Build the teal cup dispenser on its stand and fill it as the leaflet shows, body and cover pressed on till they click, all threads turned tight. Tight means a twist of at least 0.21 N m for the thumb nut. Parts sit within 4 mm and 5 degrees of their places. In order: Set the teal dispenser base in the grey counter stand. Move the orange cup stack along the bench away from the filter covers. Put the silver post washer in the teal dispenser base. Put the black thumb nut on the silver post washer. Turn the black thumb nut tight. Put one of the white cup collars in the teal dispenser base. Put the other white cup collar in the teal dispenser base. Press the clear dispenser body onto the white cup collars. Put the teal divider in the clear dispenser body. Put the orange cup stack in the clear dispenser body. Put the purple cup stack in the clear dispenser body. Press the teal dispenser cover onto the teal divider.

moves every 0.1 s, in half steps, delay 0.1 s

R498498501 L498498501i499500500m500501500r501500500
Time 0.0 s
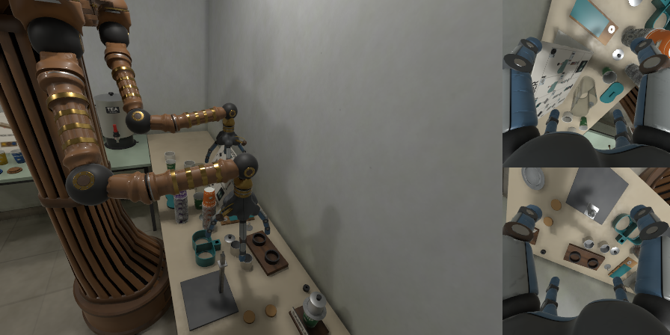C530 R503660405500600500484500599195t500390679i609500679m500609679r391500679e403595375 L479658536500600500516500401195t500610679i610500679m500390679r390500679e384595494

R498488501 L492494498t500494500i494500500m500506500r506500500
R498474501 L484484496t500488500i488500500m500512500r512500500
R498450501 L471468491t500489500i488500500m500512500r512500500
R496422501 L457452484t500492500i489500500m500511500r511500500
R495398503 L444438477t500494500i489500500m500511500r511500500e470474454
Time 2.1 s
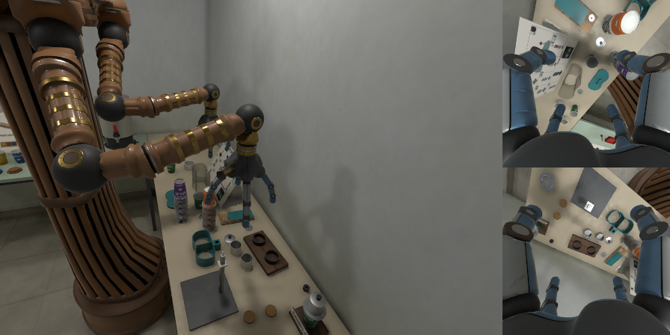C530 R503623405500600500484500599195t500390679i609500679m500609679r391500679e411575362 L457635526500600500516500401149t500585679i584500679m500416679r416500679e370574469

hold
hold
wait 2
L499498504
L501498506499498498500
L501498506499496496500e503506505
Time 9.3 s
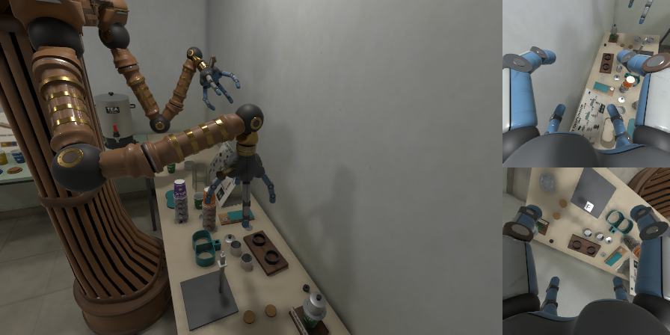C530 R503623405500600500484500599195t500390679i609500679m500609679r391500679e410575361 L471574554565558451470460413149t500585679i584500679m500416679r416500679e380623562

L497480530511508488500e511494531
L495480530511506488500e509494531
L493482531511506488500e507494532
L493482531511508490500e506494534
L491484531512508491500e504492534
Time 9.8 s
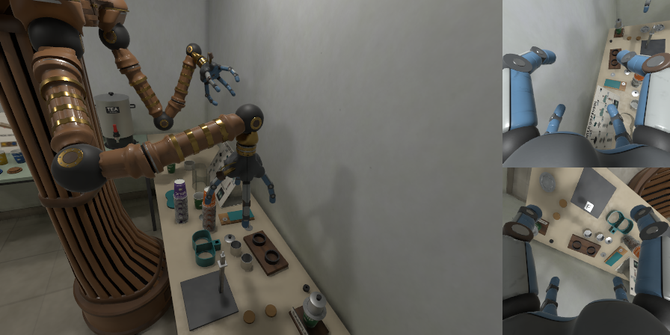C530 R502623405500600500484500599195t500390679i609500679m500609679r391500679e410575361 L471569562568557453461474412149t500585679i584500679m500416679r416500679e382622571

L490486533512508491500e502494533
L489488530512508491500e502494535
L489488530512508493500e500494535
L489490530512508493500e498494534
L486492532512506493500e496494536
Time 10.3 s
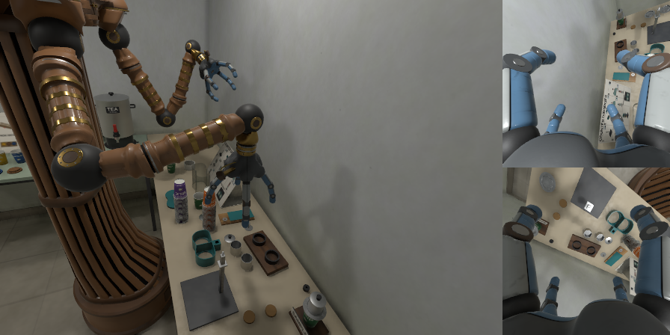C530 R502623405500600500484500599195t500390679i609500679m500609679r391500679e410575361 L469566569569557455453487413149t500585679i584500679m500416679r416500679e382620580

L485492531512506493500e496496536
L485492531514508493500e496494536
L485496529514508495500e492492535
L483498529513508497500e490492535
L483498529511508496500e487494536
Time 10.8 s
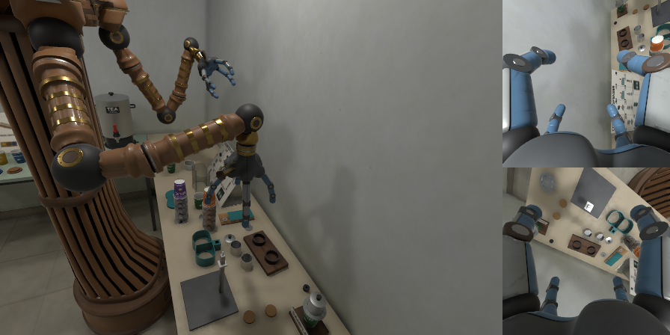C530 R503623405500600500484500599195t500390679i609500679m500609679r391500679e410575361 L466564577569558458446503416149t500585679i584500679m500416679r416500679e380619590

L483498531512508494500e487494536
L481498528514508495500e486494534
L480498526513508497500e486492536
L480498522513508497500e486492536
L483498519513510497500e489490539
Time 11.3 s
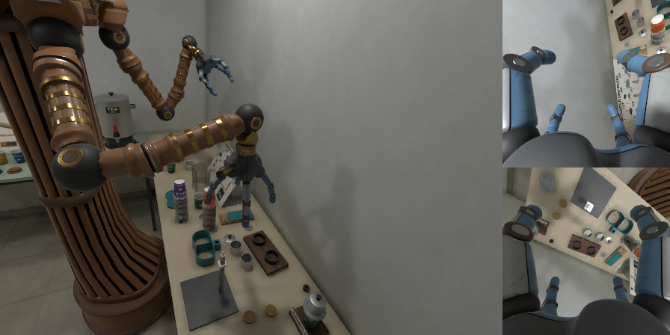C530 R502623405500600500484500599195t500390679i609500679m500609679r391500679e410575361 L461564584568561460440515421149t500585679i584500679m500416679r416500679e376617599

L485492511515514495500e492484545
L490482498520520494500e499474555
L494476480522524495500e508464561
L499476467519524496500e515458561
L502476457517524496500e520458556
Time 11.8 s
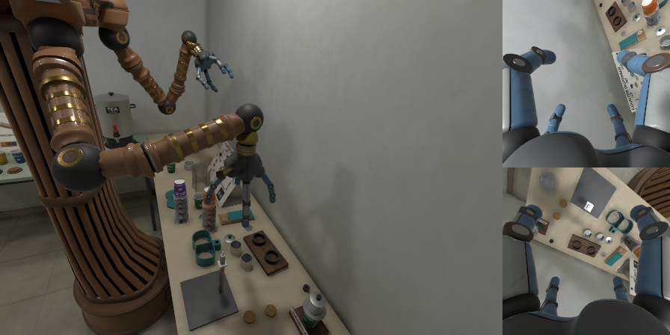C530 R502622405500600500484500599195t500390679i609500679m500609679r391500679e410575361 L459561584565565460431529434149t500585679i584500679m500416679r416500679e374612613

L501480453517524498500e523456551
L497484452515522499500e525456545
L497486452515522499500e525458541
L494490454515522499500e523456540
L492494457514520501500e522456538
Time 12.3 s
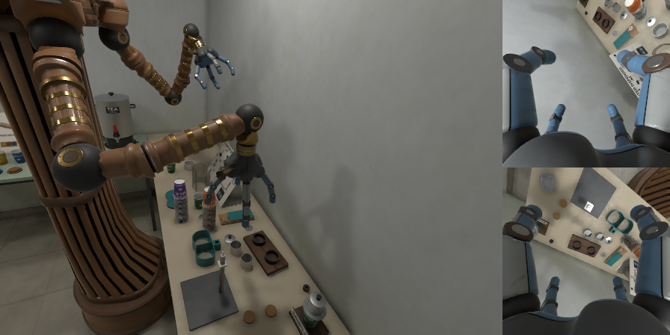C530 R502623405500600500484500599195t500390679i609500679m500609679r391500679e410575361 L460556569557571458419540458149t500585679i584500679m500416679r416500679e380600626

L491498459512518501500e520456536
L489502460512520503500e519456533
L486506464514518503500e517456531
L485510468514518503500e516456528
L484512472513516505500e516456528
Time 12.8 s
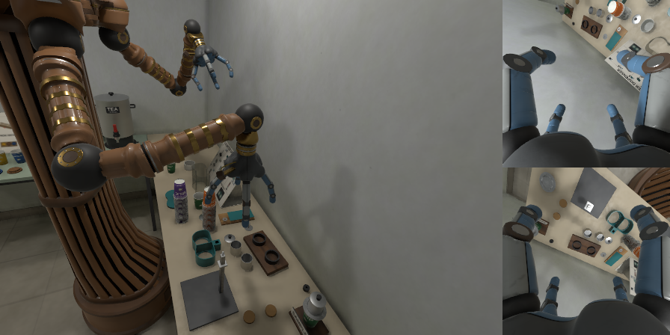C530 R503623405500600500484500599195t500390679i609500679m500609679r391500679e410575361 L457558558548578460412543479149t500585679i584500679m500416679r416500679e386587636

L481514475513514507500e516454526
L481516477513514507500e515456524
L480518481511514507500e511458523
L479520485511514507500e507460522
L480522487513512507500e510456521
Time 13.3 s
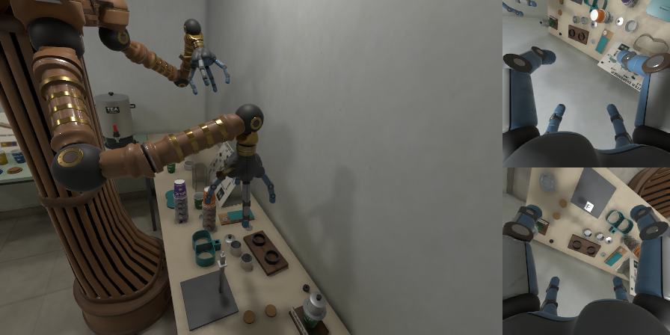C530 R502623405500600500484500599195t500390679i609500679m500609679r391500679e410575361 L453563552538585464408539496149t500585679i584500679m500416679r416500679e390574644

L479522491513510507500e510456519
L479522493510510509500e508458518
L479522495510510509500e509458516
L478522499510508509500e507460514
L477522501510508509500e505460515
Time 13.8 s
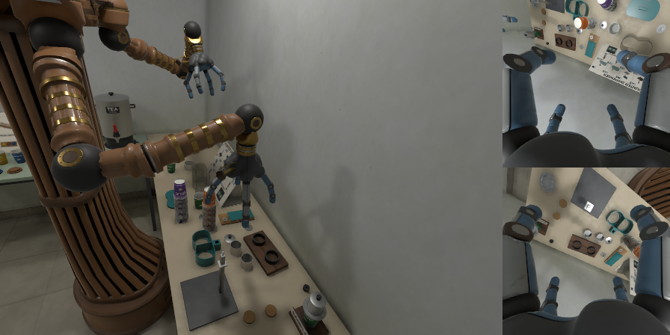C530 R502623405500600500484500599195t500390679i609500679m500609679r391500679e410575361 L448570549528592471406532509149t500585679i584500679m500416679r416500679e392562649

L479522501510508509500e507460512
L479522503510506509500e508462510
L478520505510506509500e506466512
L480520508510506509500e506464510
L479520510510504509500e506466508
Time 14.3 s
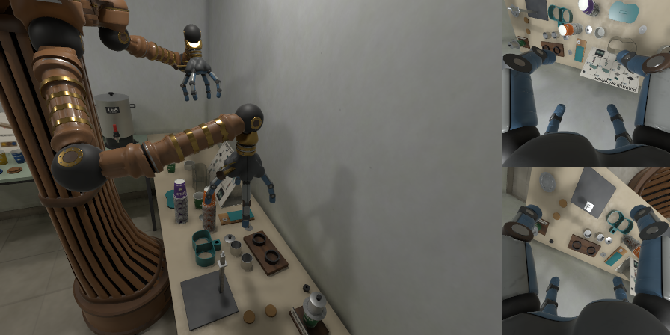C530 R502623405500600500484500599195t500390679i609500679m500609679r391500679e410575361 L442576550519596480404523518149t500585679i584500679m500416679r416500679e393552653

L479518510509504506500e502468509
L481516510507504506500e500468508
L481518510508504508500e505470505
L481516512508502508500e505474503
L483514512507502506500e501476504
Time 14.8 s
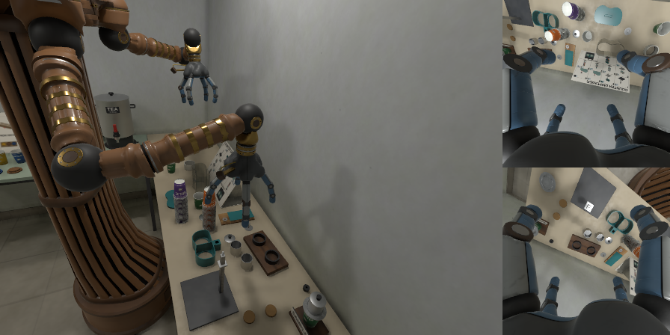C530 R502622405500600500484500599195t500390679i609500679m500609679r391500679e410575361 L438582553512598487404514523149t500585679i584500679m500416679r416500679e394542655

L483514512507502506500e501476504
L485512513507502506500e503474503
L485512511507502506500e503478505
L485510511505500505500e501480502
L485510511505500505500e501480502
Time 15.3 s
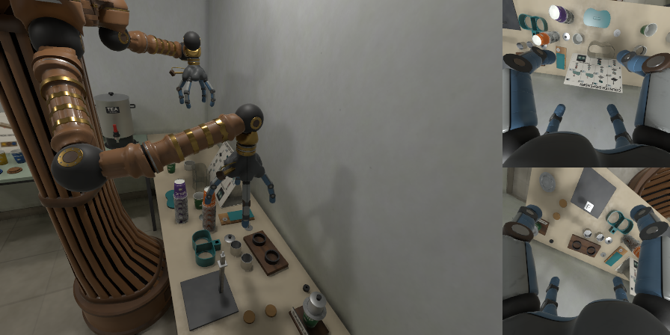C530 R502623405500600500484500599195t500390679i609500679m500609679r391500679e410575361 L434586556507600494403508525149t500585679i584500679m500416679r416500679e394536656

L487510511505500505500e501482502
L489506512505500505500e501486502
L488506509e500486500
L488506507503502503500e502488500
L490504508503502503500e502492500
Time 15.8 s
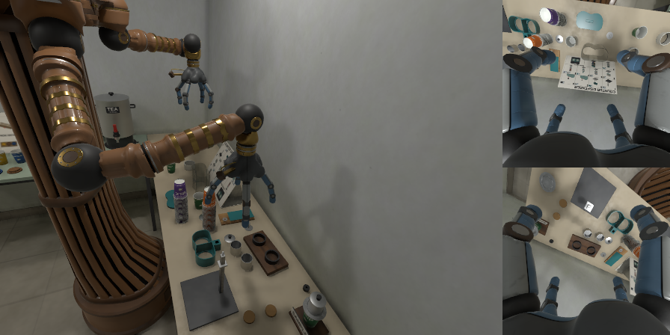C530 R502623405500600500484500599195t500390679i609500679m500609679r391500679e410575361 L431588558502600498403503525149t500585679i584500679m500416679r416500679e394531657

L492504508503500503500e502492500
R498498501 L492504506e502490499
L493502504e500490500
L495500505500500502500e500494498
L495500503e500500500
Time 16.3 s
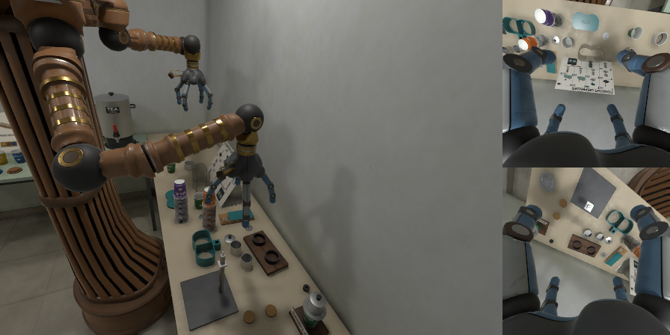C530 R503623405500600500484500599195t500390679i609500679m500609679r391500679e410575361 L430589560500600500403501526149t500585679i584500679m500416679r416500679e394528658

L495500503502500500500e505502497
hold
hold
hold
B500499501
B501493503
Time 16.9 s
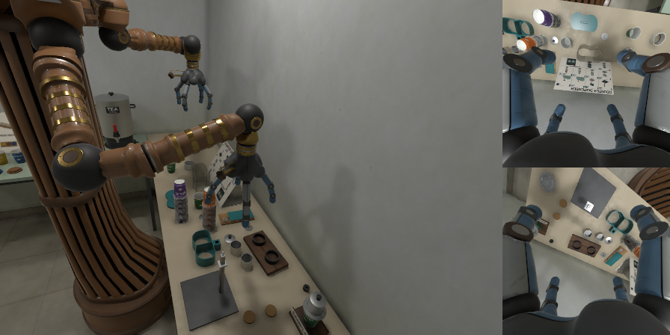C530 R503623405500600500484500599195t500390679i609500679m500609679r391500679e410575361 L429590560500600501403500526149t500585679i584500679m500416679r416500679e394528657

B501485507
B502476511
L500498492500500500500 B503467515
L501498490 B504459518
B504453521
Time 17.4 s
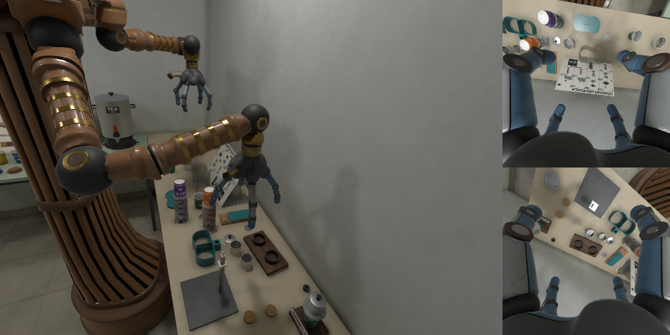C530 R508622403500600500481500598195t500390679i609500679m500609679r391500679e417575355 L429590555500600500403500522149t500585679i584500679m500416679r416500679e391528650

B505449524
B505445526
B505442527
B506441527
B506442527
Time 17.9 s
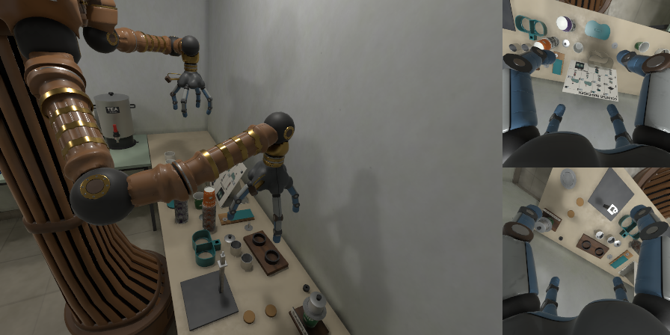C530 R524622391500600500472500596195t500390679i609500679m500609679r391500679e438575336 L432590536500600500401500513149t500585679i584500679m500416679r416500679e385528628

B506444526
B505447525
B505451522
B504456520
B503464517
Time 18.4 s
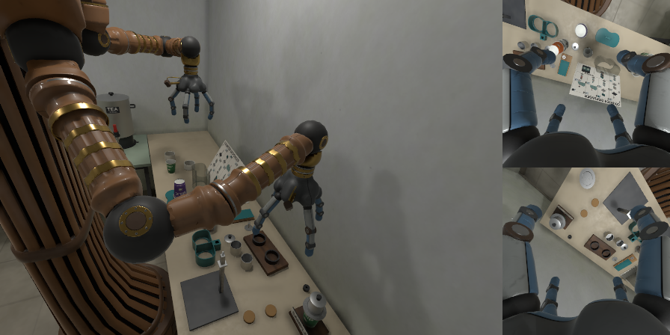C530 R542623381500600500463500593195t500390679i609500679m500609679r391500679e462575319 L437590516500600500400500504149t500585679i584500679m500416679r416500679e381528604

B502472513
B501480509
B501489505
hold
hold
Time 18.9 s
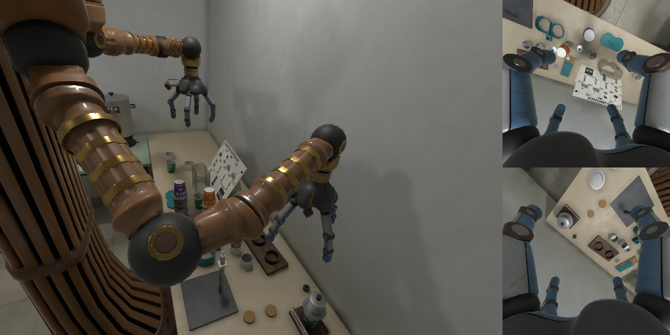C530 R551623378500600500458500591195t500390679i609500679m500609679r391500679e473575311 L440590508500600500400500499149t500585679i584500679m500416679r416500679e379528593

hold
hold
hold
hold
R498504499 L498504499
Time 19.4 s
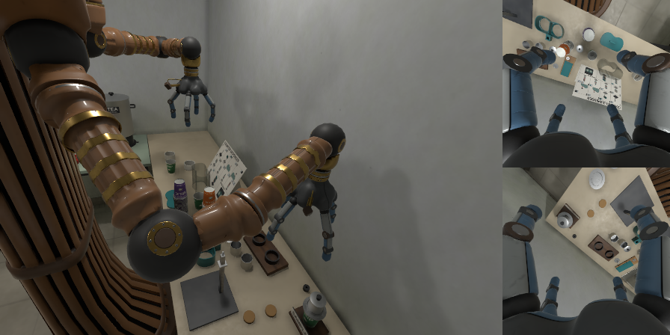C530 R550622378500600500459500591195t500390679i609500679m500609679r391500679e473575311 L439590508500600500400500499149t500585679i584500679m500416679r416500679e380528593

R496510503e506512506 L496512503e500516500
R496520503e506524506 L495524502e500526500
R496530503e505534503 L495534502e503536499
R497540501e504540505 L497540501e503542499
R497548501e502544505 L497548501e501548498
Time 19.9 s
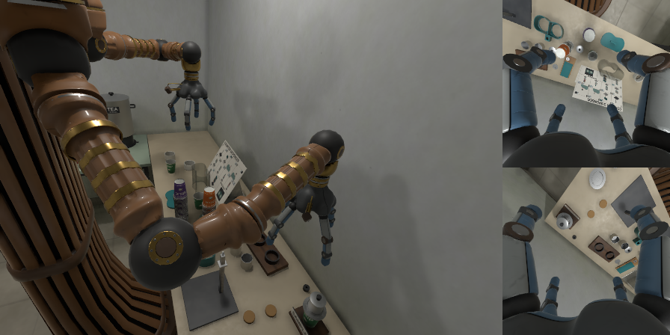C530 R550627378500600500459500591195t500390679i609500679m500609679r391500679e473580311 L439595508500600500400500499149t500585679i584500679m500416679r416500679e380533593

R497546501e502542505 L497548501e500546500
R496540500e504540505 L496542500e500544500
R496538500e505538503 L496538500e503542499
R497538501e505538503 L497538501e503542499
R497538501e504540505 L497540501e503542499
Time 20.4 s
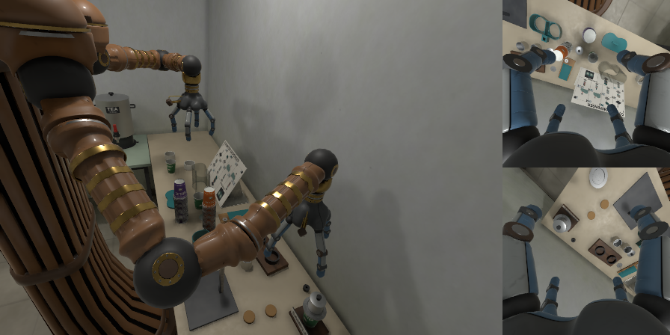C530 R550640378500600500459500591195t500390679i609500679m500609679r391500679e473592312 L439607508500600500400500499149t500585679i584500679m500416679r416500679e380545593

R497536501e504540505 L497540501e503542499
R497538501e504540505 L497540501e503542499
R498538499e505538503 L497538501e503540499
R498540499e505540503 L496540500e503542499
R496542500e504544505 L496544500e501546498
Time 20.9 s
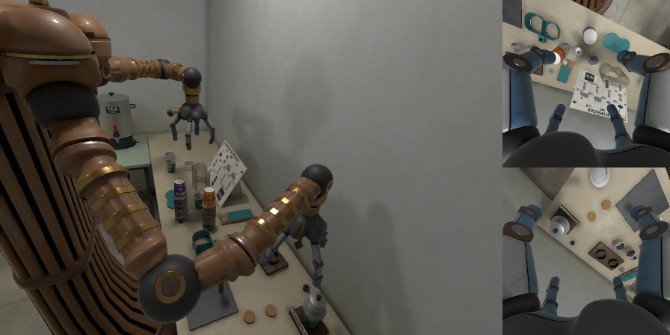C530 R550651378500600500459500591195t500390679i609500679m500609679r391500679e473603312 L439618508500600500400500499149t500585679i584500679m500416679r416500679e380556593

R496542500e504544505 L497544501e501548498
R497540501e504542505 L497542501e503544499
R497538501e504540505 L497540501e503542499
R497536501e504538505 L497538501e503540499
R497538501e504538505 L497538501e503540499
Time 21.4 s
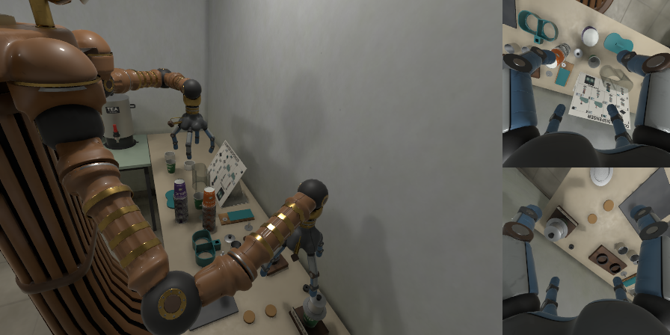C530 R550663378500600500459500591195t500390679i609500679m500609679r391500679e473615312 L439630508500600500400500499149t500585679i584500679m500416679r416500679e380568593

R497538501e505538503 L497536501e503540499
R497540501e505540503 L497540501e503544499
R498538499e504542505 L496540500e503544499
R497532501e505538503 L496534500e503538499
R497522501e508530502 L497524501e503530499
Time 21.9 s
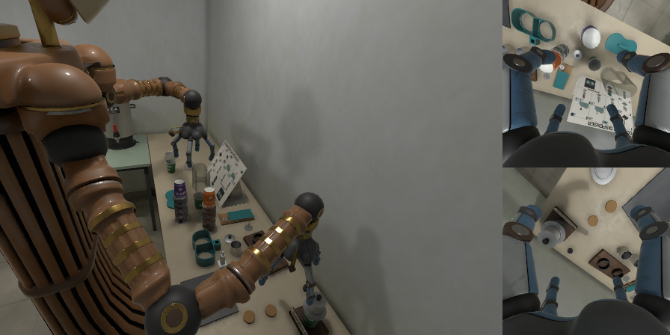C530 R550674378500600500459500591195t500390679i609500679m500609679r391500679e473626312 L439641508500600500400500499149t500585679i584500679m500416679r416500679e380579593

R497512501e507518504 L498514499
hold
L497500501
hold
hold
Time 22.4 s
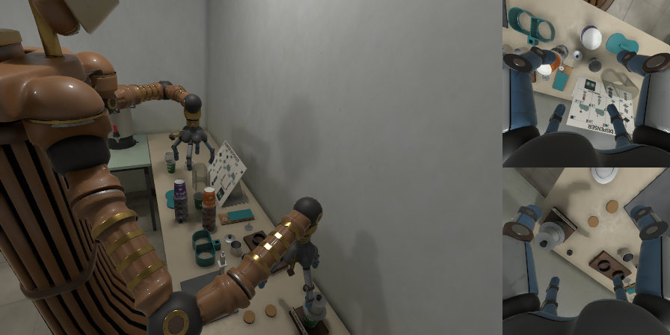C530 R550678378500600500459500591195t500390679i609500679m500609679r391500679e473630311 L439645508500600500400500499149t500585679i584500679m500416679r416500679e380583593

L498488499500498500500
L499470497500496500500
L500446491500490500500
L505428478500484500500
Re503500504 L516434445500478500500e572448475
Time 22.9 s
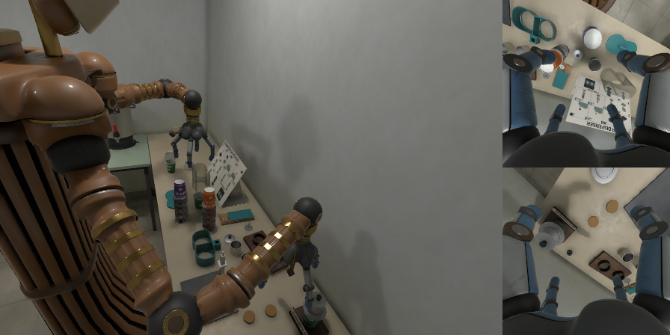C530 R550678378500600500459500591195t500390679i609500679m500609679r391500679e473630311 L440638507500600500400500495149t500585679i584500679m500416679r416500679e382579593

L528456415500474500500e603450460
L535496401500470500500
L536532399500468500500
L533556404498466499500
L527568412498464499500
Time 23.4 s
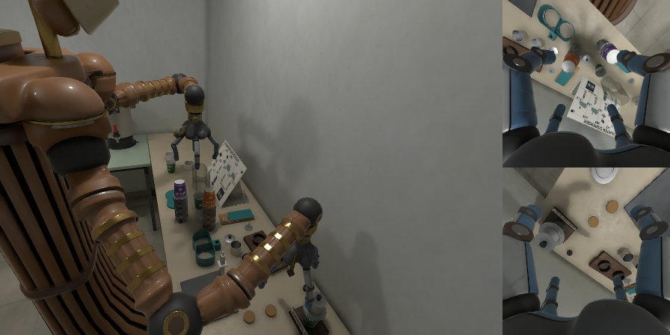C530 R550678378500600500459500591195t500390679i609500679m500609679r391500679e473631312 L448632486500600501405500470149t500585679i584500679m500416679r416500679e408570581

L523578419498462499500
L523584424498460499500
L523590428497462496500e557560440
L520594433497462496500e545564445
L519600440499462497500e539566448
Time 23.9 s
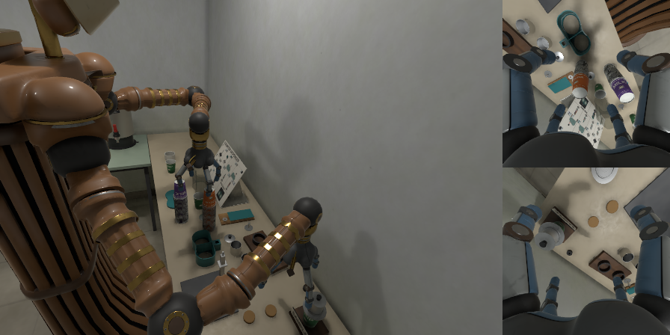C530 R550678378500600500459500591195t500390679i609500679m500609679r391500679e473630312 L456653464499600501422500438149t500585679i584500679m500416679r416500679e430582564

L516604445499464497500e531574446
L515606451499466497500e520578454
L512608457497468496500e511576458
L507610465497472496500e503576465
L504608475499476497500e495572470
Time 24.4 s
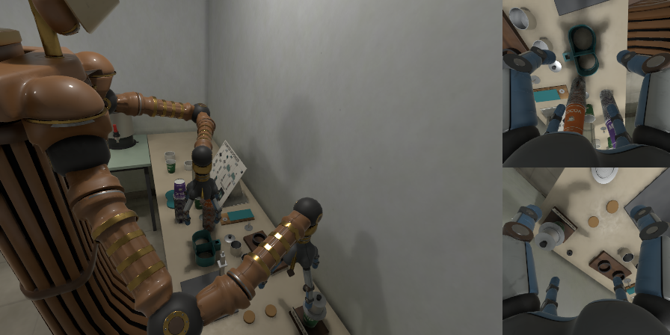C530 R550678378500600500459500591195t500390679i609500679m500609679r391500679e473630312 L461681449499600501447500415149t500585679i584500679m500416679r416500679e438601549

L501596485498482499500e491562479
L499576493498488499500e488548489
L498552499499494497500e489532494
L497532501e492520498
L497516501e496510500
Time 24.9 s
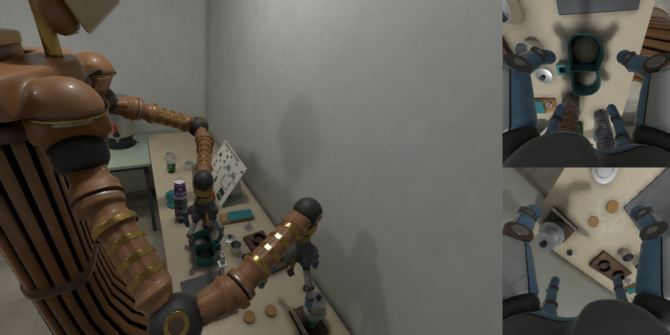C530 R550678378500600500459500591195t500390679i609500679m500609679r391500679e473630312 L463703445499600501460500408149t500585679i584500679m500416679r416500679e437615543

L497504501498500499500e499502502
hold
hold
hold
L497504501
L497512501
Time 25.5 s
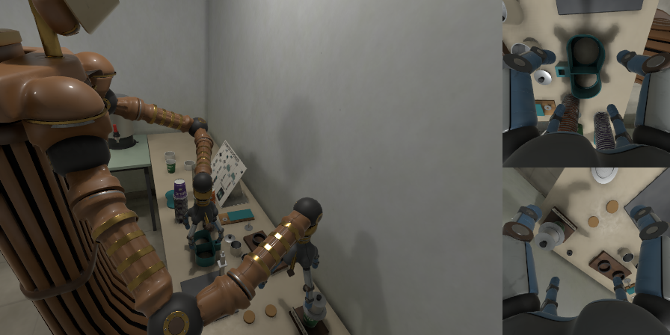C530 R550678378500600500459500591195t500390679i609500679m500609679r391500679e473630312 L463706445500600500461500408149t500585679i584500679m500416679r416500679e436616544

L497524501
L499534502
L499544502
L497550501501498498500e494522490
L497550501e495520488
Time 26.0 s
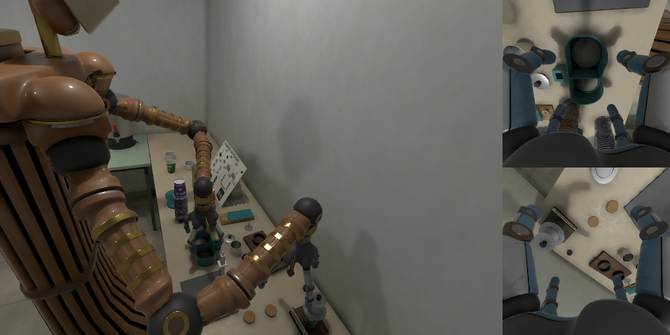C530 R550678378500600500459500591195t500390679i609500679m500609679r391500679e473630312 L463713445500600500461500408149t500585679i584500679m500416679r416500679e435620542

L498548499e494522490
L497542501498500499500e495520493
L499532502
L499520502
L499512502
